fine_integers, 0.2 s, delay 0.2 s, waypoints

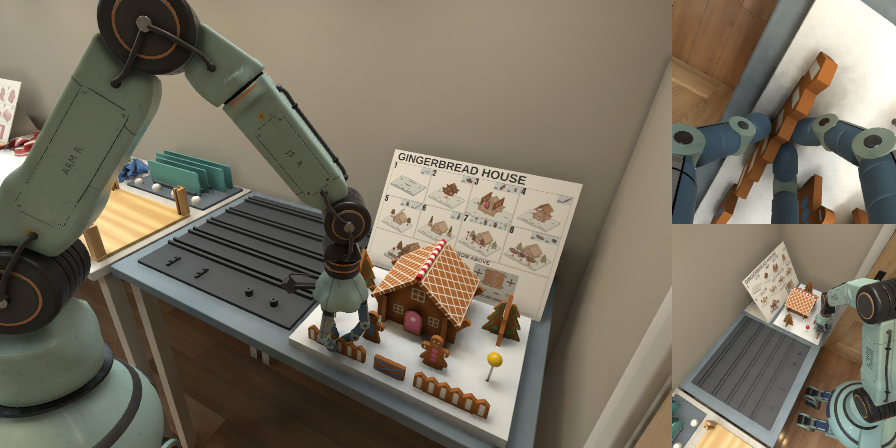R 211 -363 44, -7 1 -100, 99 -13 -7, 14, tips 0 -19 146, 11 7 144, -11 7 144. Base. Camera -267 -554 573, 81 33 -49, 39 -92 1
21112,-36283,4409,-23248,-20320,718,1395,0,-1898,14565,1098,723,14392,-1058,722,14369,0,0,0

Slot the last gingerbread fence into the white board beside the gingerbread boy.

21104,-36304,7106,-23249,-20327,715,6822,0,-4133,14678,3597,2108,14711,-3603,2102,14689,-7,7,0
